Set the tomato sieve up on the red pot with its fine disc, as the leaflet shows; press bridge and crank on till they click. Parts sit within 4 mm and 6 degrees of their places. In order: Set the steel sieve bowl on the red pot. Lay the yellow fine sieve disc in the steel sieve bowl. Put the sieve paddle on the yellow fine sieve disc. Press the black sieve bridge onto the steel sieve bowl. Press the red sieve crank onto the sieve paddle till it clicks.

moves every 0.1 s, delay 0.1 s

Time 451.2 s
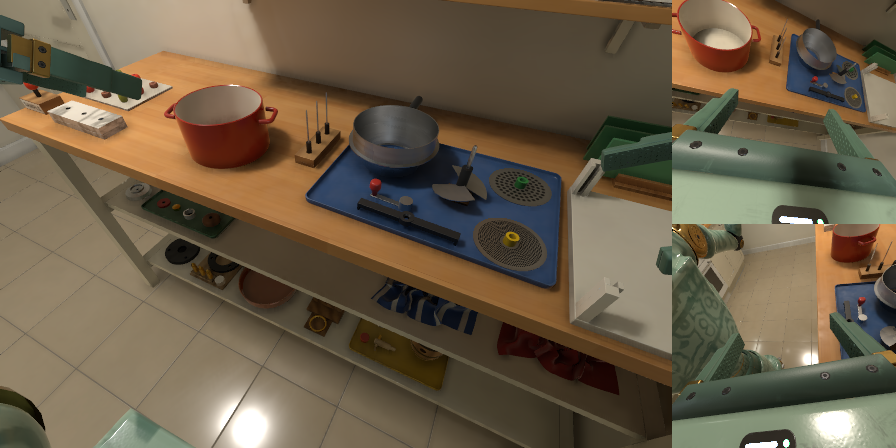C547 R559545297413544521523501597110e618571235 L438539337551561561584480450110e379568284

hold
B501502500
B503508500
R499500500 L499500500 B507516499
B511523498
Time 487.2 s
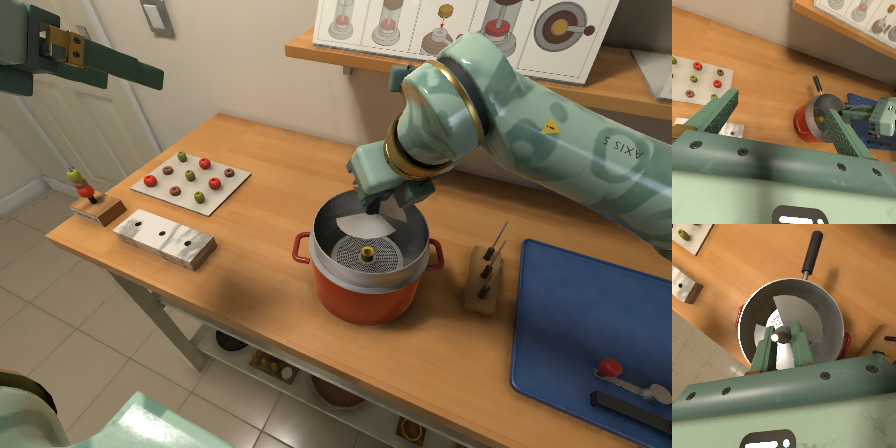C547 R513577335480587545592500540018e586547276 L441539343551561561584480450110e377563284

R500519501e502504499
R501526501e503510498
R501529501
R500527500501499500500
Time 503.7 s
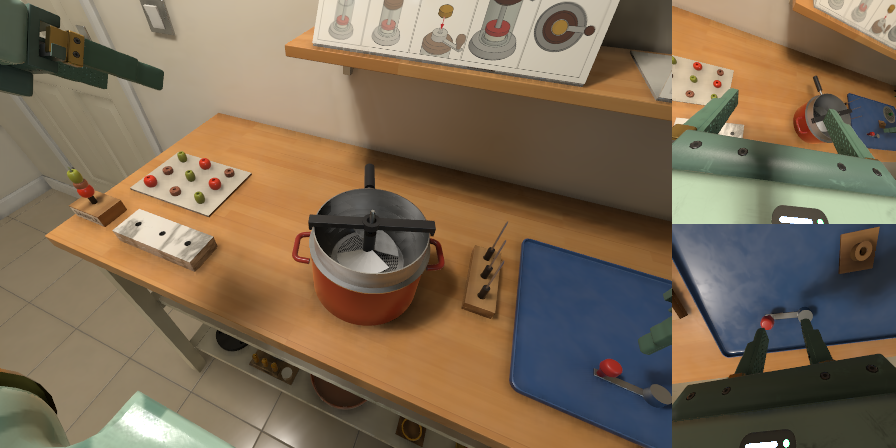C547 R610606287500600503592501461043e632544219 L441539343551561561584479450110e377563284

R515510483498508500500
R508506490
hold
hold
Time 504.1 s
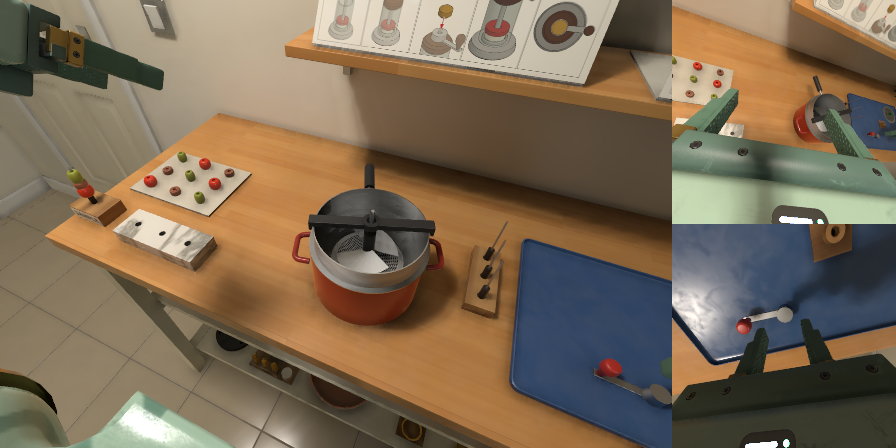C547 R615610282500600501588500452043e633546212 L441539343551561561584479450110e377563284

R500500500
R501502499
R500512499500501500500
R500522499
R500528499499500500500
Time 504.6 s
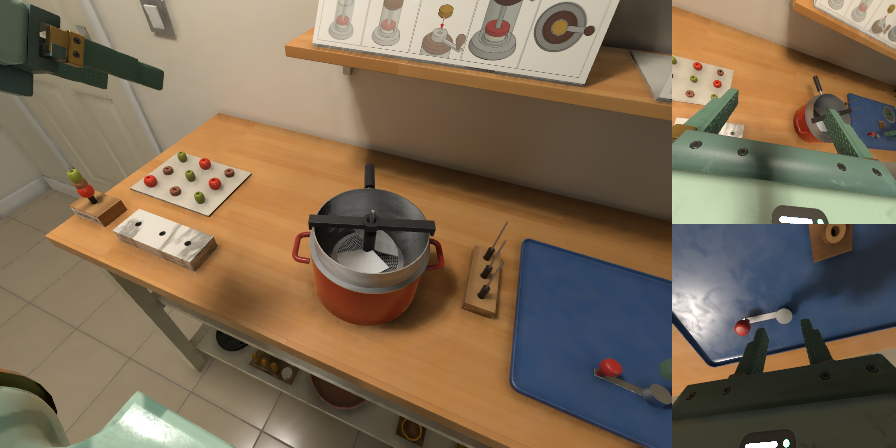C547 R615612282500600500588500452043e633547212 L441539343551561561584480450110e377563284

R500529499499500500495
R500524500
R500517500501500500500
R500509500
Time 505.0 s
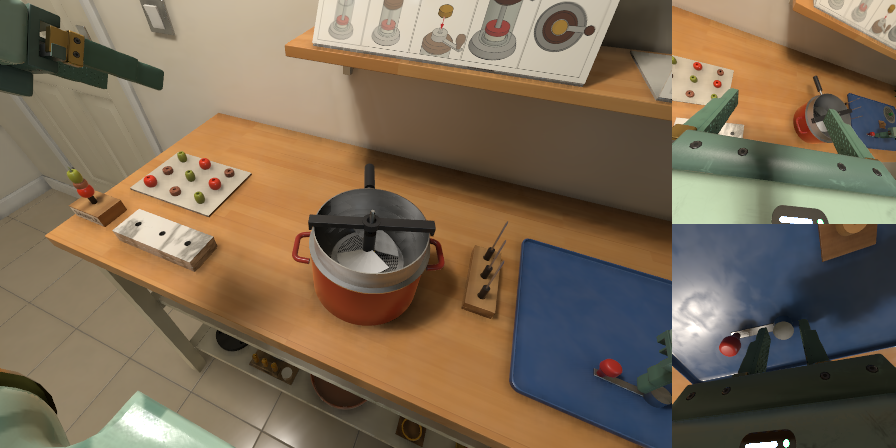C547 R615624281500600499588500452038e632551214 L441539343551561561584479450110e377563284

hold
hold
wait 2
R500500500500500500462
hold
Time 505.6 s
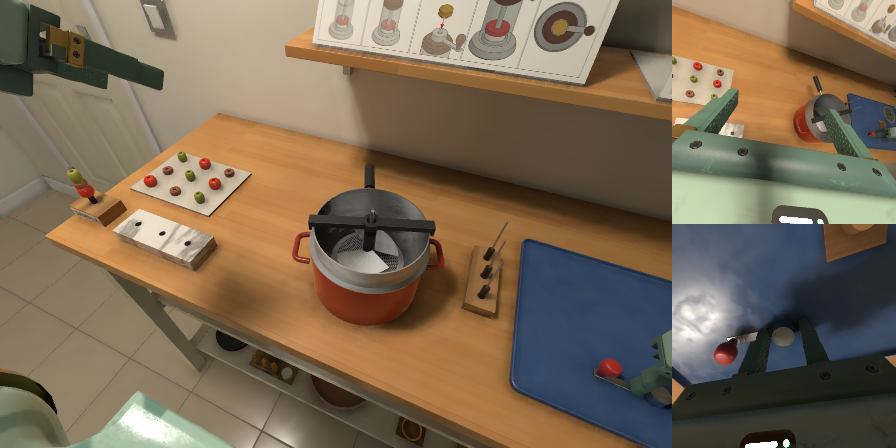C547 R615627281500600500588500452038e632552214 L441539343551561561584479450110e377563284

hold
hold
R499494500
R498483501
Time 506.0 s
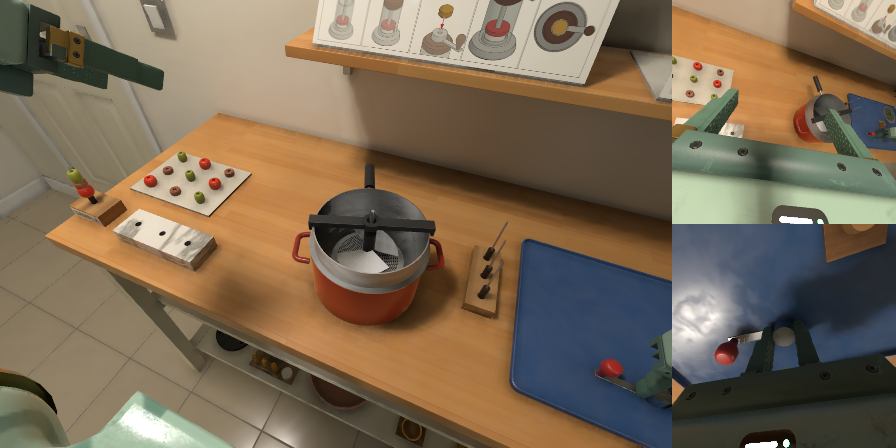C547 R615626281500600500588500452025e632552214 L441539343551561561584479450110e377563284

R495475504500497500500
R490473509500492500500
R486475513500487500500
R485477514500483500500
